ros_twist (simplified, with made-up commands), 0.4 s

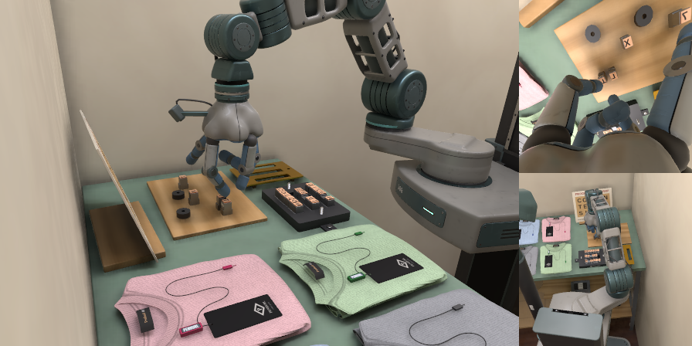R 571 56 67, 0 1 -100, -81 -59 0, 20, tips 0 -20 158, 126 0 136, 0 20 158, 23 0 98. Base. Camera 650 702 353, -18 -91 -37, -98 19 2

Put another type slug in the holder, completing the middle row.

twist: {linear: {x: 0.018, y: -0.001, z: 0.000}, angular: {x: 0.00, y: -0.01, z: -0.27}}
gripper: {position: 0.020}
thumb: {thumb_x: 0.000, thumb_y: 0.000, thumb_z: 0.000}
index: {index_x: 0.000, index_y: 0.000, index_z: 0.000}
middle: {middle_x: 0.000, middle_y: 0.000, middle_z: 0.000}
ring: {ring_x: 0.000, ring_y: 0.000, ring_z: 0.000}
cmd_vel: {linear: {x: 0.000, y: 0.000}, angular: {z: 0.000}}
